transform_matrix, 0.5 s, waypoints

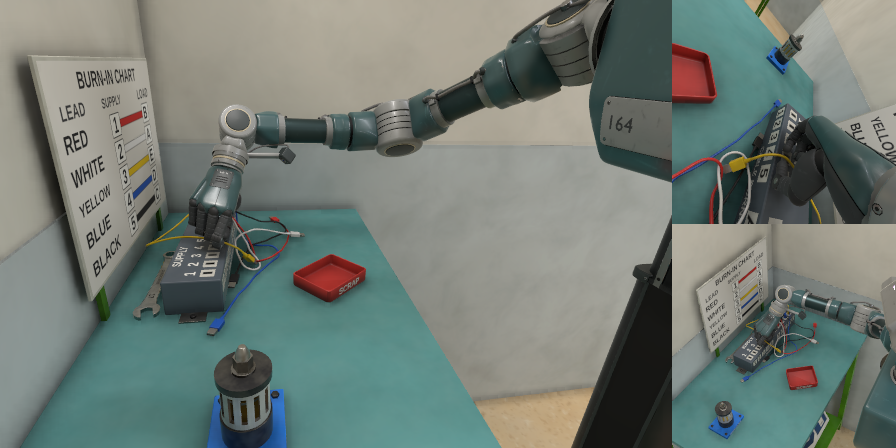R 606 -286 881, 18 -1 -98, 15 99 2, 5, tips 18 32 106, 18 62 107, 6 43 74, -10 40 66, -21 39 60. Base. Camera 516 367 1194, -17 -91 -39, -98 17 4
matrix: -0.972 0.151 0.179 0.606 0.152 0.988 -0.009 -0.286 -0.179 0.018 -0.984 0.881; gripper: 0.005; thumb: 0.018 0.032 0.106; index: 0.018 0.062 0.107; middle: 0.006 0.043 0.074; ring: -0.010 0.040 0.066; little: -0.021 0.039 0.060
base: 0.000 0.000 0.000

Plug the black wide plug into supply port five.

matrix: -0.972 0.154 0.180 0.606 0.154 0.988 -0.012 -0.286 -0.179 0.016 -0.984 0.881; gripper: 0.000; thumb: 0.018 0.037 0.106; index: 0.018 0.058 0.107
base: 0.000 0.000 0.001
